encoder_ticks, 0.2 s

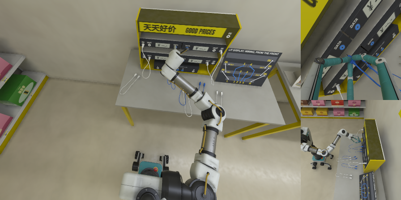R joints 92 20 -70 83 33 -81 -129, 894 -76 304, 82 -6 -57, -57 -14 -81, 5, tips 0 -6 197, 10 3 199, -11 4 199. Torso joints 256. Base. Camera 149 3 960, 45 7 -89, 14 -99 0
3094,2276,1252,2994,2426,1129,580,5,0,-6,197,10,3,199,-11,4,199,256,0,0,2048

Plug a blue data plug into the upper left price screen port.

3107,2245,1241,2914,2420,1167,562,11,0,7,193,-13,-7,189,12,-7,189,256,0,0,2048
